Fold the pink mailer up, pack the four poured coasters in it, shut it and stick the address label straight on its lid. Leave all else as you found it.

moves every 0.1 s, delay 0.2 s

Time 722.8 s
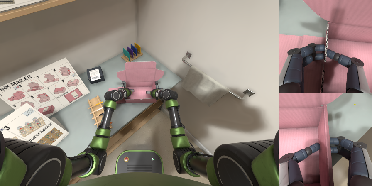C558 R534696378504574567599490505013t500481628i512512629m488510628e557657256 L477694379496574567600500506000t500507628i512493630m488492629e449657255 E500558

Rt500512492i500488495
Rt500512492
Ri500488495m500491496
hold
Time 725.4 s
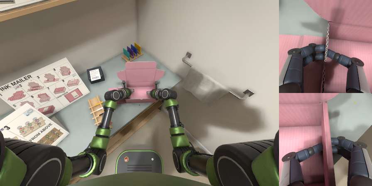C558 R534697378507576565599488503004t500490623i512511629m488510628e558657257 L477694378496574567600500506000t500508628i512493630m488493629e450657255 E500558

hold
Lm500508495
Ri500485492
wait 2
R501514500t500505497i500492497m500492497
R501515500t500500499i500499500m500499500
R501516500t500499500i500501500m500501500
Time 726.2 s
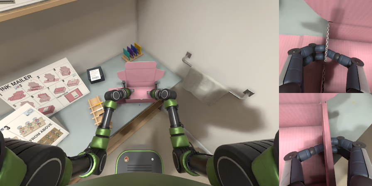C558 R534697378508576565599488502003t500490624i512511629m488510629e558657257 L477694379496574567600500506000t500508628i512493630m488493629e450657255 E500558

hold
hold
hold
Ri500497499m500498499
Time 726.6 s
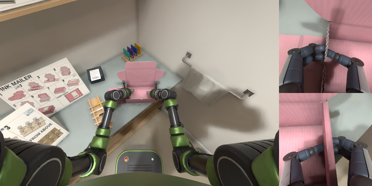C558 R534698378507576564599488503007t500489624i512514630m488513629e558657258 L477694379496574567600500506000t500508628i512493630m488492629e450657255 E500558

Rm500497499
R502512500i500496499m500496499
hold
Ri500495498m500495498
R501514500
R501515499i500494498m500495498
R501515499
Ri500494498m500494498
